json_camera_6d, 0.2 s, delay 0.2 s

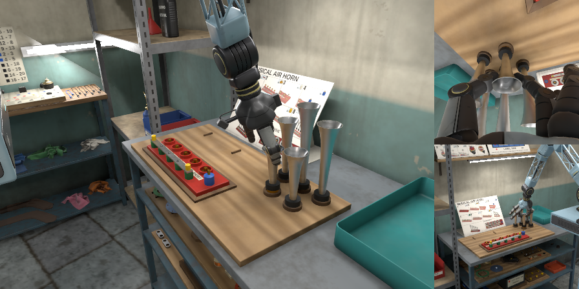R 147 23 847, 38 82 43, -12 -41 90, 27, tips 0 -27 174, 30 116 164, 0 23 178, -30 116 164. Base. Camera 523, -4 -91 -42
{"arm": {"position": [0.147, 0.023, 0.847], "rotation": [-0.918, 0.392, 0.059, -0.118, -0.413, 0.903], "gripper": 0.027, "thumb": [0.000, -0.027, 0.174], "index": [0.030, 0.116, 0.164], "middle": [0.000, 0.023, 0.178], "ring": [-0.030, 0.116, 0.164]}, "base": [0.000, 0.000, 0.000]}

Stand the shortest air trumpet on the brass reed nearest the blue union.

{"arm": {"position": [0.118, -0.025, 0.836], "rotation": [-0.909, 0.416, -0.005, -0.195, -0.416, 0.888], "gripper": 0.012, "thumb": [0.000, -0.013, 0.170], "index": [0.030, 0.103, 0.172], "middle": [0.000, -0.003, 0.167], "ring": [-0.030, 0.104, 0.172]}, "base": [0.000, 0.000, 0.000]}
